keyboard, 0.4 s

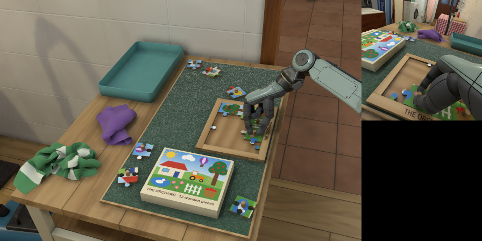R 192 810 949, -14 92 -38, -94 0 34, 1, tips 21 41 148, 21 68 151, 8 54 76, -14 51 67. Camera 1674, -4 62 78, 100 6 0

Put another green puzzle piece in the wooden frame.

> a1 r28 s2 q3 z9 thumb 0 -7 0 index 0 9 -1 middle 0 0 2 ring 0 0 1
